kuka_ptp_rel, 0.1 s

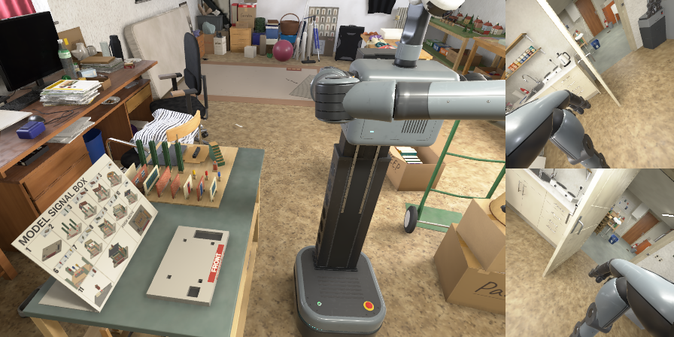R joints 98 35 -67 84 -113 86 -111, 564 84 424, 0 0 -100, 100 0 0, 96, tips 17 -13 122, 29 106 123, 6 107 125, -18 107 121. L joints -17 58 54 131 77 -98 11, 377 487 425, 0 0 -100, -100 0 0, 96, tips 17 13 122, 29 -106 123, 6 -107 125, -18 -107 121. Torso joints 737. Base. Camera 983 -418 829, -82 -3 -57, -4 100 1

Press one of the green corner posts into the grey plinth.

R: PTP_REL {A1 0.02, A2 0.21, A3 0.06, A4 0.39, A5 0.03, A6 0.10, A7 0.18}
L: PTP_REL {A1 -0.01, A2 -0.06, A3 0.19, A4 0.22, A5 0.08, A6 -0.12, A7 0.10}
SET_base({forward 4.0, left 0.0, turn_left -1.14})
